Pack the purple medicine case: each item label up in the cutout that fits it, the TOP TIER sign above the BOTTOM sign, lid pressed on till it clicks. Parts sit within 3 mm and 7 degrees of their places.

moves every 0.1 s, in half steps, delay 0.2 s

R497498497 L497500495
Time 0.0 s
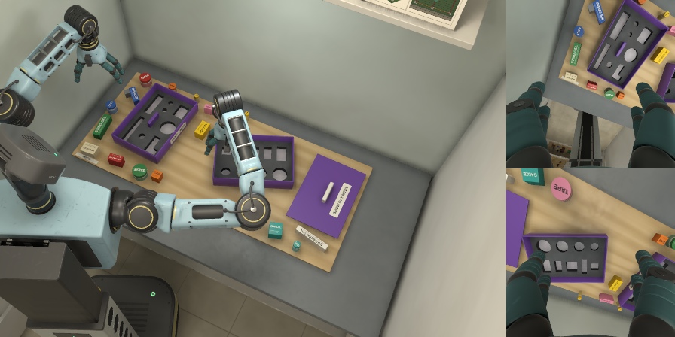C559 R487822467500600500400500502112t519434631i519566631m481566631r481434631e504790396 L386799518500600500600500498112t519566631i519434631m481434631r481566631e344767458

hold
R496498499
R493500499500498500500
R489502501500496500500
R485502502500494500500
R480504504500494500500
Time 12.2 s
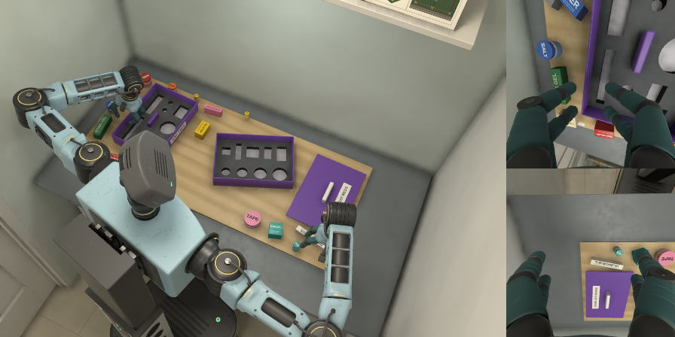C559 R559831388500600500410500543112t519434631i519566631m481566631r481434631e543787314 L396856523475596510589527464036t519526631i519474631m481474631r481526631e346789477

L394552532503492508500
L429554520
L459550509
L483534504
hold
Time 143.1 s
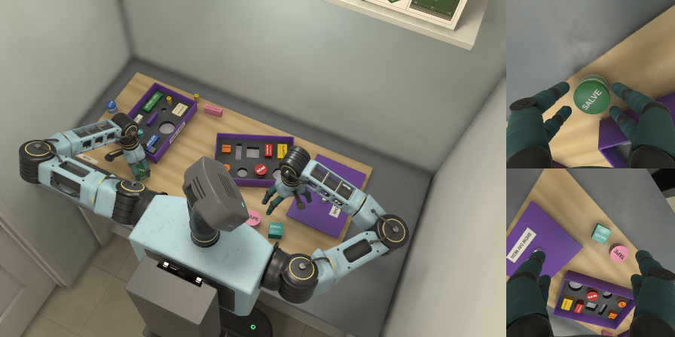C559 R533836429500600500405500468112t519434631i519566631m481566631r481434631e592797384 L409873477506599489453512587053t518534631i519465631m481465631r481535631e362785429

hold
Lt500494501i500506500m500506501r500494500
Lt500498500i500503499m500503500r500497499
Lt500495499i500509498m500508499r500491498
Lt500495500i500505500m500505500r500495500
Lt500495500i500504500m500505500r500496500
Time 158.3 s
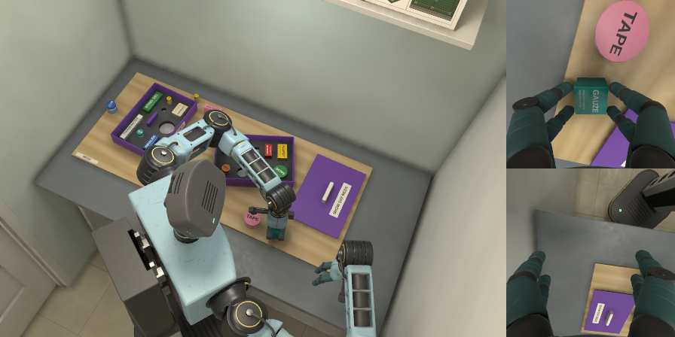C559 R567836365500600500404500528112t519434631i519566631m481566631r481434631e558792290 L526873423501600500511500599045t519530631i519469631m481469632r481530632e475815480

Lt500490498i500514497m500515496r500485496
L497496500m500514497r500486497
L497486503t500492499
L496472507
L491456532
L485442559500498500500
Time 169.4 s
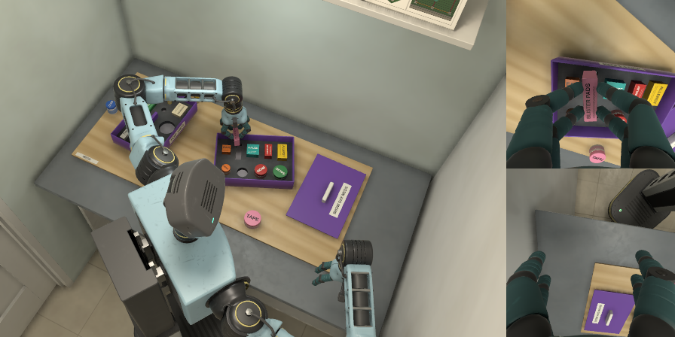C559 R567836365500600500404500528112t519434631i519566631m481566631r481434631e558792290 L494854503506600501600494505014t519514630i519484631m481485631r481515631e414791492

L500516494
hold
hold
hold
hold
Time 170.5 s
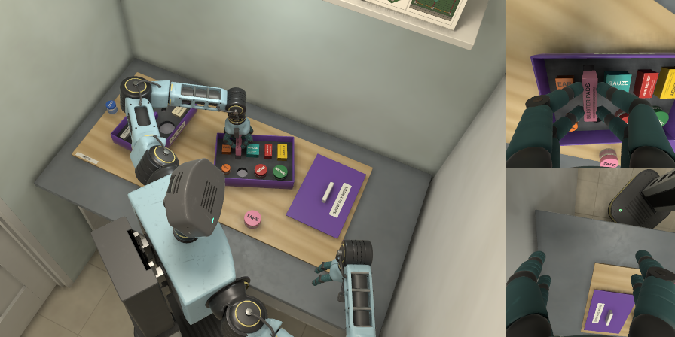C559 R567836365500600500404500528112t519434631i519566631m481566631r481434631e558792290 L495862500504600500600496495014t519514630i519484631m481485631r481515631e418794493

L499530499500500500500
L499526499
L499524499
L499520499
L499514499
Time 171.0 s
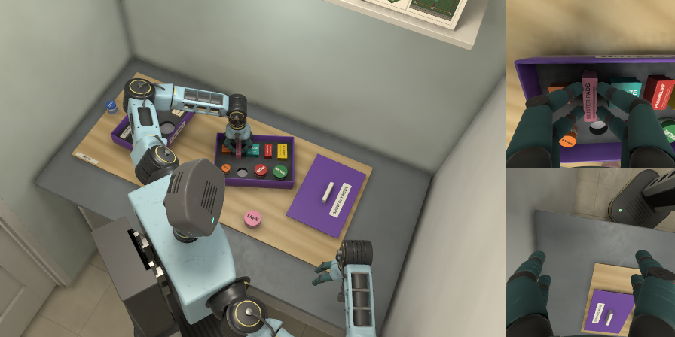C559 R567836365500600500404500528112t519434631i519566631m481566631r481434631e558792290 L495870500504600500600496495014t519514630i519484631m481485631r481515631e419796493

hold
hold
hold
Lt500495499i500509497m500510496r500491497
Lt500498500i500503499m500503499r500497499
Lt500501500i500499500m500499500r500501500
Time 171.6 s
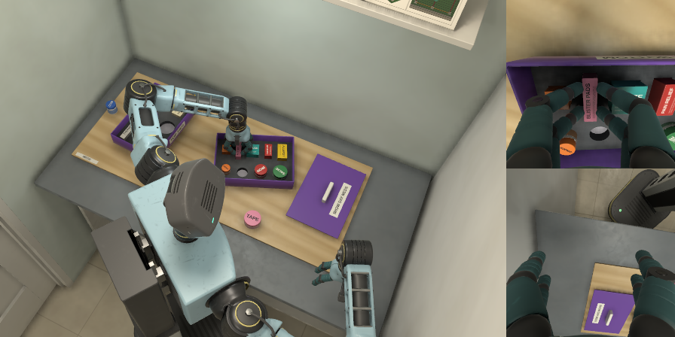C559 R567836365500600500404500528112t519434631i519566631m481566631r481434631e558792290 L495873500504600500600496494014t519514630i519484631m481485631r481515631e420797493

Lt500503500i500497500m500497500r500503500
Lt500504500i500496500m500496500r500504500
hold
Lt500502500i500498500m500497500
Lt500502500r500502500
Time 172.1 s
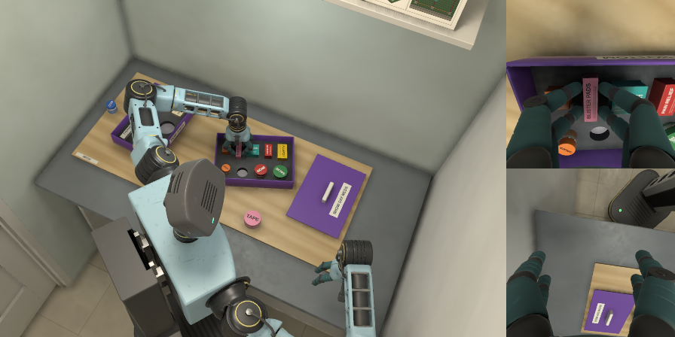C559 R567836365500600500404500528112t519434631i519566631m481566631r481434631e558792290 L495873500504600500600496494021t519518631i519481631m481482631r481518631e420797493

L499496499
L499484499
L499468501500498500500t500501500
L490446515500484500500i500499500
L478432534500464500500
L461432559499438501500
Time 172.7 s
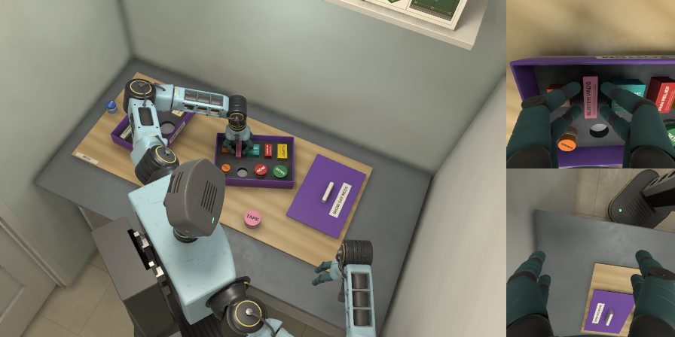C559 R567836365500600500404500528112t519434631i519566631m481566631r481434631e558792290 L495870500504600500600496495025t519521631i519480631m481479631r481521631e419796493

L449440581500418503500t500502500i500498500m500498500r500502500
L440454594500404503500
L437466601500398503500
L435478603499396501500
L435486603499396501500
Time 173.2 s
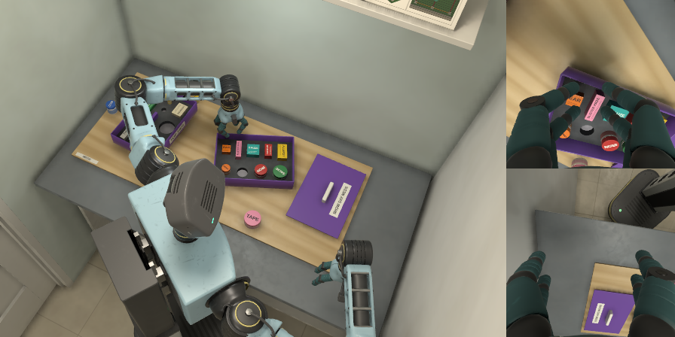C559 R567836365500600500404500528112t519434631i519566631m481566631r481434631e558792290 L487859514502600501592497540029t519522631i519478631m481478631r481522631e414791492

L435492603499394501500
L435498603501394501500
L435504603501394501500
L435508603501396501500
L435514603499396501500
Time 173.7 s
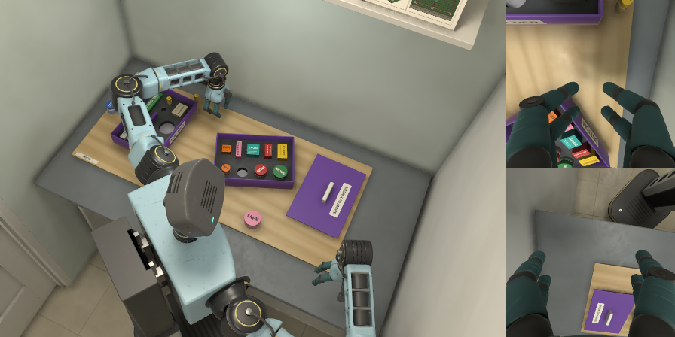C559 R567836365500600500404500528112t519434631i519566631m481566631r481434631e558792290 L475857534501600501543499590029t519523631i519477631m481477631r481523631e412789491

L435522603499396501500
L438534597500400500500
L443544588501408501500
L457548563501432501500
L472544537501458501500
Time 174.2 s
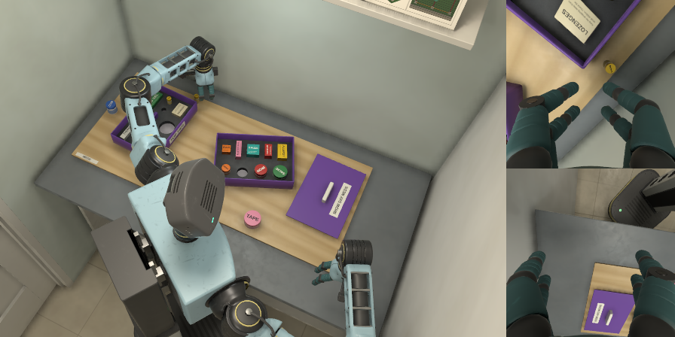C559 R567836365500600500404500528112t519434631i519566631m481566631r481434631e558792290 L463861554500600499475501597029t519523631i519477631m481477631r481523631e417793493

L488530516
L496516504
hold
hold
hold
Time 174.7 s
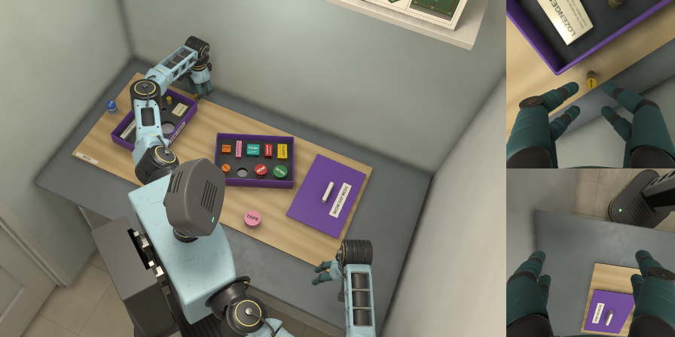C559 R567836365500600500404500528112t519434631i519566631m481566631r481434631e558792290 L459867561500600499453501588029t519523631i519477631m481477631r481523631e424798494

hold
L497506497
L497512497501500501500
L498518496
L498518496
L498516496
L500512497
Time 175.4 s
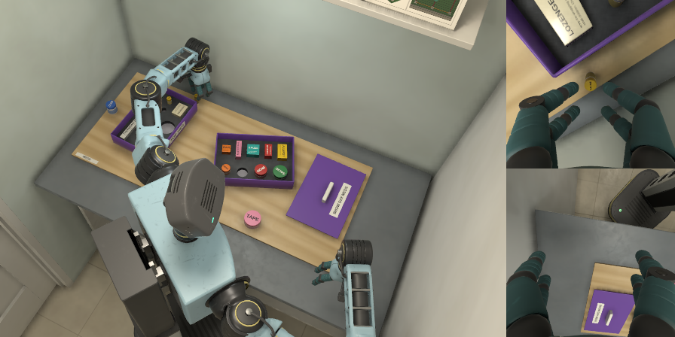C559 R567836365500600500404500528112t519434631i519566631m481566631r481434631e558792290 L458869561500600500452500588029t519523631i519477631m481477631r481523631e424799494

L500508497
hold
hold
Lt500495500i500505500m500505500r500495500
Li500510500
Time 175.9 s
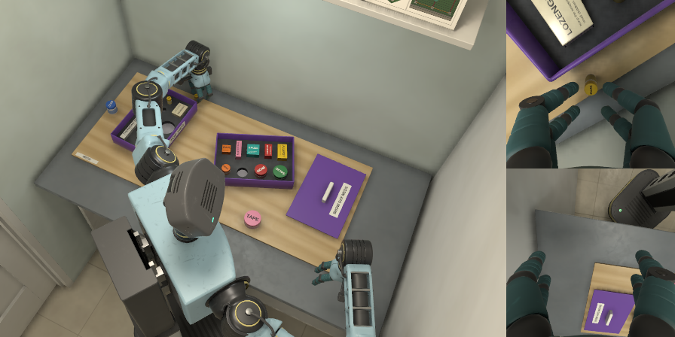C559 R567836365500600500404500528112t519434631i519566631m481566631r481434631e558792290 L458872561499600500452500588029t519523631i519477631m481477631r481523631e425800494

Lt500495500i500504500m500505500r500495500
Lt500495500i500505500m500505500r500495500
Lt500495500i500503500m500505500r500495500
Lt500499499i500502499m500502499r500498499
Lt500496499i500507498m500507498r500494498
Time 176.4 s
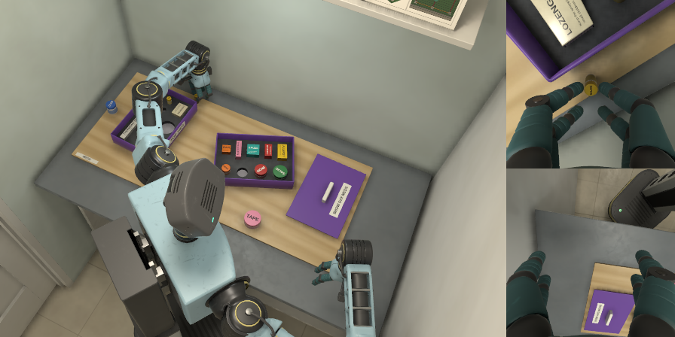C559 R567836365500600500404500528112t519434631i519566631m481566631r481434631e558792290 L458872561499600500452500588017t519517631i519483631m481483631r481517631e425800494

Lt500493497i500512496m500511496r500490496
L500496497t500496499i500507498m500506498r500495498
L500484497t500496499i500507498r500497499
L498466496
L494436495500502500500t500495498
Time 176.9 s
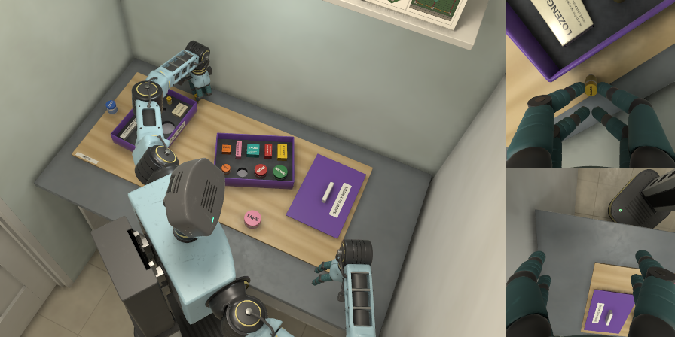C559 R567836365500600500404500528112t519434631i519566631m481566631r481434631e558792290 L458872561499600500452500588012t519515631i519486631m481492629r481508628e425800494

L485410490500506500500m500501500r500499500
L463396478500516500500i500508497
L440396465500526500500t500494498i500510496m500502499r500498499
L419416452500536500500i500511496m500503499r500497499
L406438443500544500500t500493497i500512495m500504498r500496498e402430453
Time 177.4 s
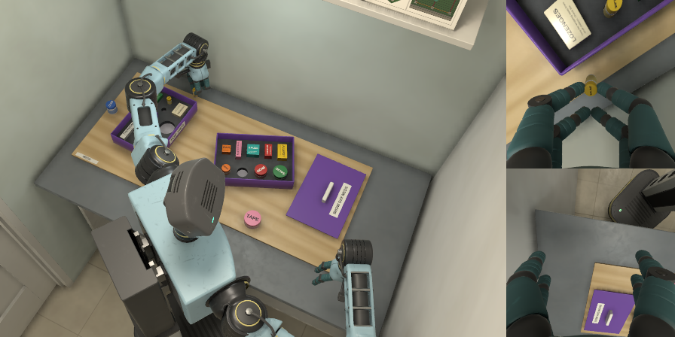C559 R567836365500600500404500528112t519434631i519566631m481566631r481434631e558792290 L457863561499600500454499589012t519514630i519486631m481492629r481508628e420795494

L397466438499548499500t500492497i500513495m500505498r500495498
L397488438499548499500
L405512442497544500500
L419530449497536500500
L446538465497524500500
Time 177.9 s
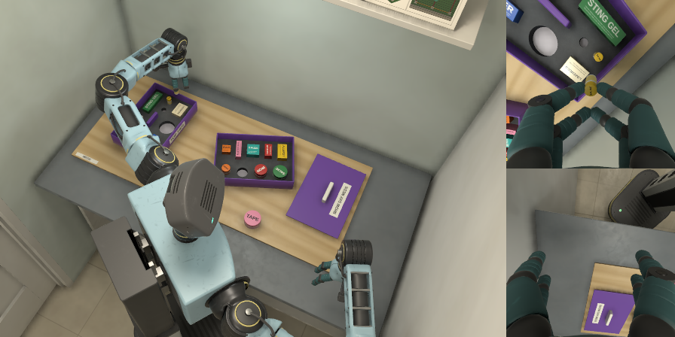C559 R567836365500600500404500528112t519434631i519566631m481566631r481434631e558792290 L440849551500600502481498598012t519514630i519486631m481494628r481507628e401781485

L468538479
L485528490500506500500
hold
hold
hold
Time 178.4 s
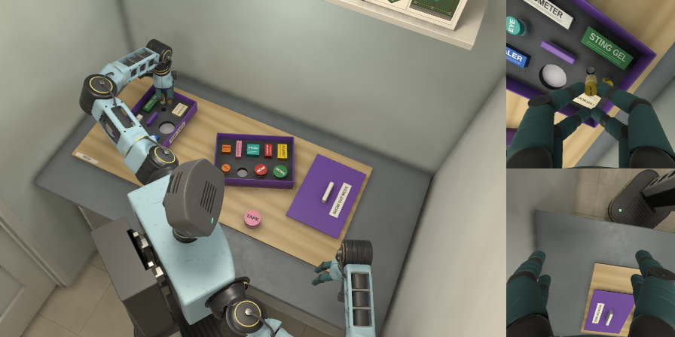C559 R567836365500600500404500528112t519434631i519566631m481566631r481434631e558792290 L429856545500600500497500600012t519514630i519486631m481494628r481507628e396777480

hold
hold
L500510500499500499500
L499524501497500497500
L499538501
L499546499
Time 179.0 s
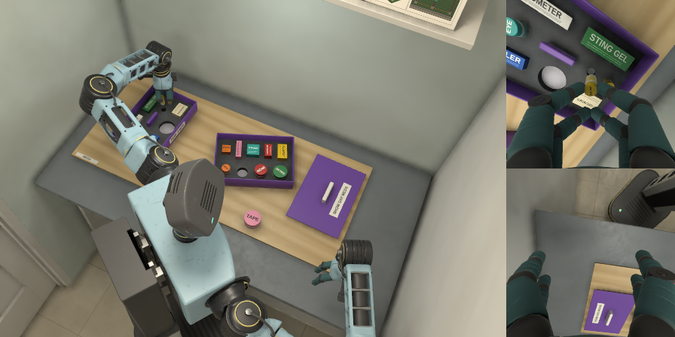C559 R567836365500600500404500528112t519434631i519566631m481566631r481434631e558792290 L429857544500600501498499600012t519514630i519486631m481494628r481507628e396777480

L499542499
L500536497
L500528497
L500526497
L498522496
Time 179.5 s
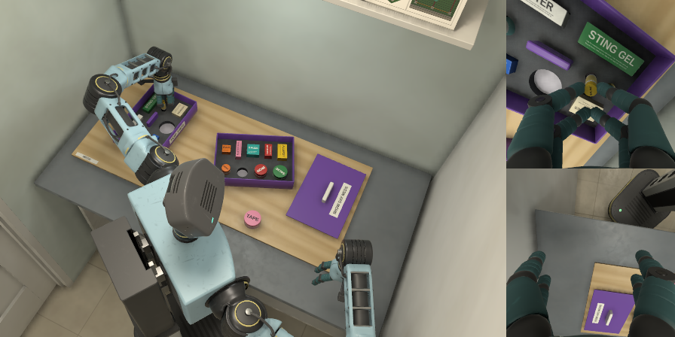C559 R567836365500600500404500528112t519434631i519566631m481566631r481434631e558792290 L429865545501600499498501600012t519514630i519486631m481494628r481507628e398779482

L499520499
hold
hold
L500502497
hold
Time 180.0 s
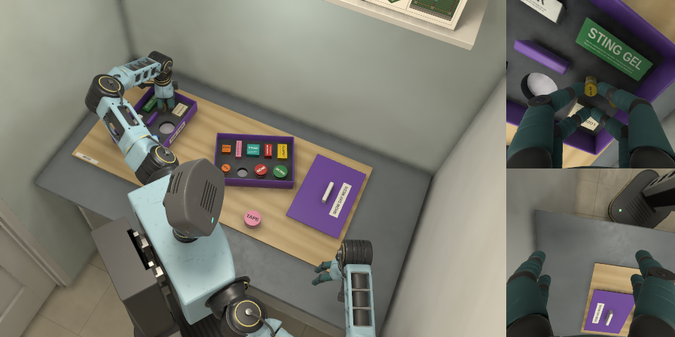C559 R567836365500600500404500528112t519434631i519566631m481566631r481434631e558792290 L429869545501600499498501600012t519514630i519486631m481494628r481507628e399781483

hold
hold
Lt500495499i500510496m500503499r500497499
Lt500498500i500503499m500501500r500499500
Lt500501500i500499500m500499500r500501500
Lt500503500i500497500m500497500r500503500
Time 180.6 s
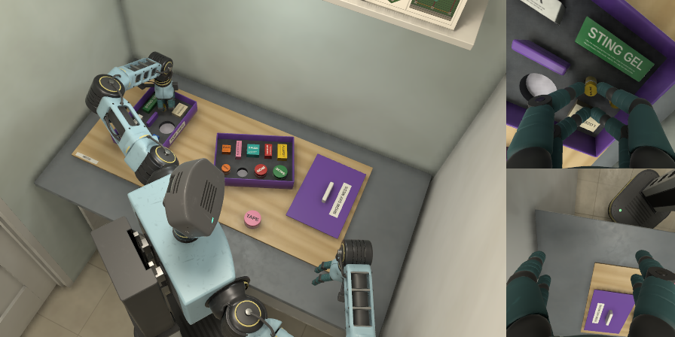C559 R567836365500600500404500528112t519434631i519566631m481566631r481434631e558792290 L429870545501600499498501600012t519514630i519486631m481494628r481507628e399781483

Lt500504499i500496500m500496500r500504500
hold
Lt500501500i500497500m500493501r500505501
Lt500501501m500492502r500507502
L499494499m500492502r500507502
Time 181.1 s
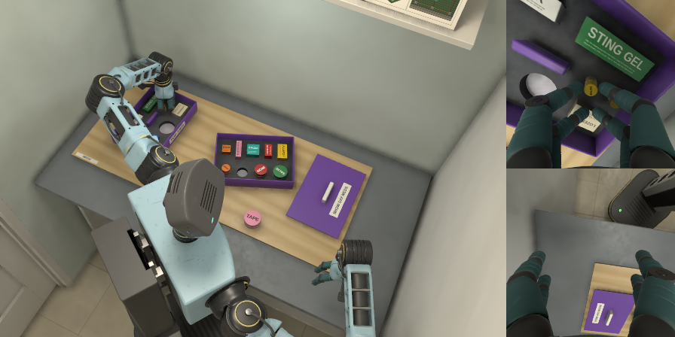C559 R567836365500600500404500528112t519434631i519566631m481566631r481434631e558792290 L429870545501600499498501600020t519518630i519482631m481490628r481510628e399781483

L499482499i500499500r500506502
L494466498t500501500m500496501
L473452497500498500500r500503501
L445444499500494500500e475482477
L408450501500490500500e467482468
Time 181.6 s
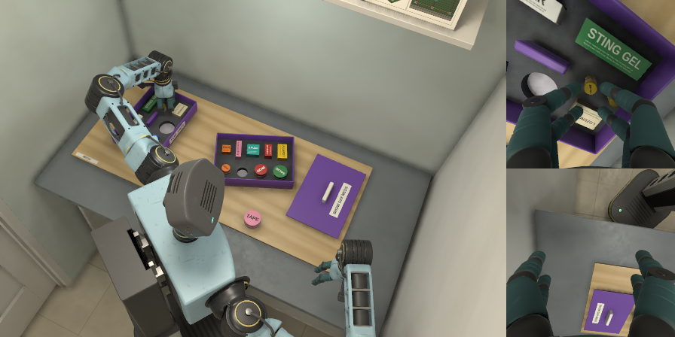C559 R567836365500600500404500528112t519434631i519566631m481566631r481434631e558792290 L429868545501600499498501600023t519519631i519480631m481482631r481518631e399780482

L378462501500486500500t500505500i500494500m500494500r500506500
L358478503501484501500
L349490502500482503500
L347502503500482503500t500502500
L347510503500482503500
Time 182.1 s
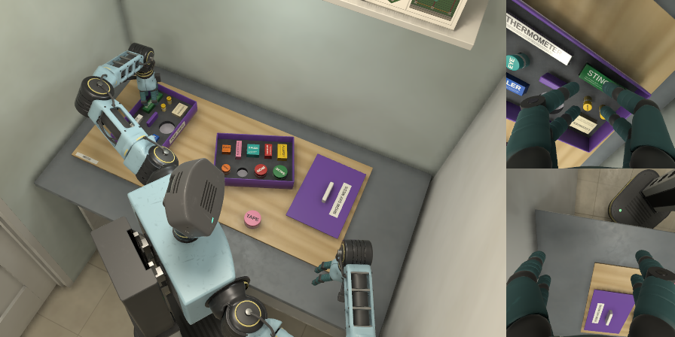C559 R567836365500600500404500528112t519434631i519566631m481566631r481434631e558792290 L412860545501600499491501600031t519523631i519477631m481477631r481523631e393776477

L353522503501482501500
L367530502501484501500
L400536502
L436534499502494504500
L467524500
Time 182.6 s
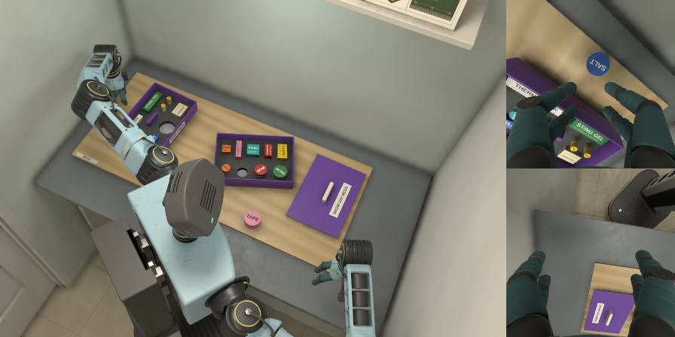C559 R567836365500600500404500528112t519434631i519566631m481566631r481434631e558792290 L383863546501600499479501598035t519525631i519474631m481475631r481525631e392779476

L487514499
hold
hold
hold
hold
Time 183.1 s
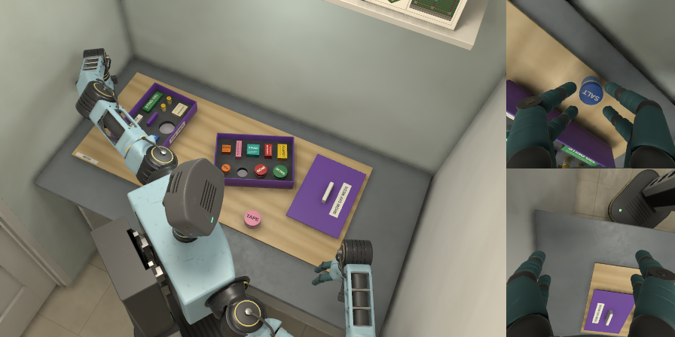C559 R567836365500600500404500528112t519434631i519566631m481566631r481434631e558792290 L375867547499600500477500597035t519525631i519474631m481475631r481525631e393783479

L500506497501500499500
L500516497
L498524496
L500526497
L498522496
L500516497
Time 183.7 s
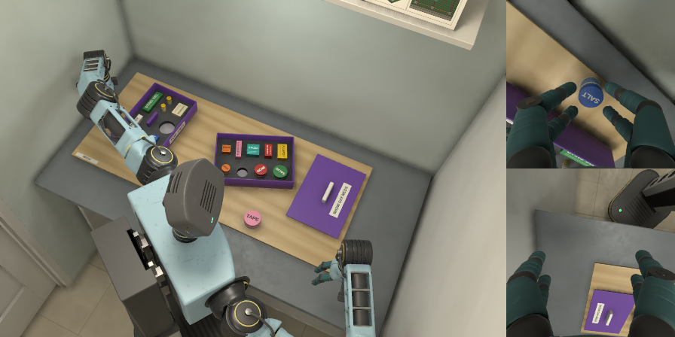C559 R567836365500600500404500528112t519434631i519566631m481566631r481434631e558792290 L375869547500600500477500597035t519525631i519474631m481475631r481525631e394784479

L500510497
hold
hold
Lt500494500i500506500m500505500r500494500
Lt500498500i500503500m500502500r500498500
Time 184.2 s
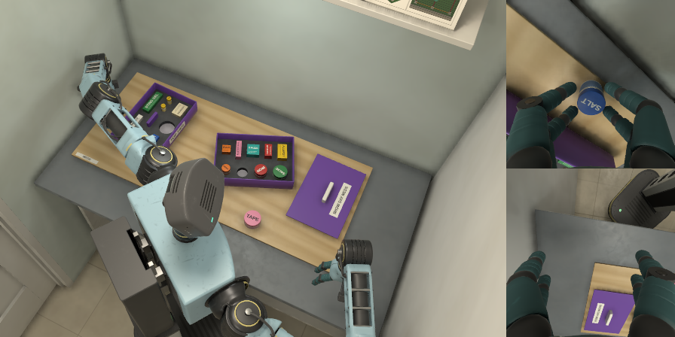C559 R567836365500600500404500528112t519434631i519566631m481566631r481434631e558792290 L375873547500600500477500597035t519525631i519474631m481475631r481525631e395786480

Lt500495498i500508498m500508498r500492498
Lt500495500i500505500m500504500r500495500
Lt500496500
Lt500497501i500503501m500503501r500497501
Lt500497501i500503501m500503501r500497501
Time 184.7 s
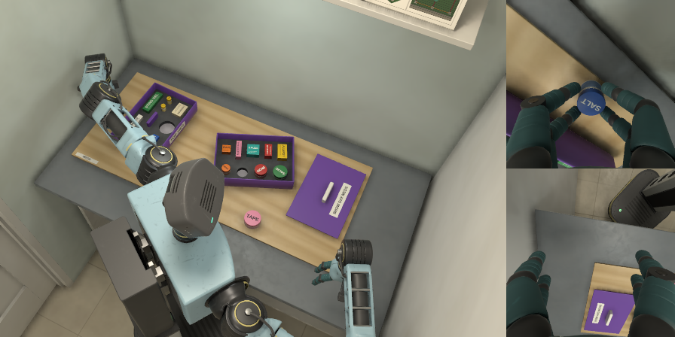C559 R567836365500600500404500528112t519434631i519566631m481566631r481434631e558792290 L375873547500600500477500597025t519521630i519480630m481479630r481520630e395786480

Lt499500500i500501500m500500501r500499500
Lt500497499i500505498m500504498r500495498
Lt500494497i500510496m500509496r500490496
L500496497i500510496m500511496r500489496
L500482497m500509497
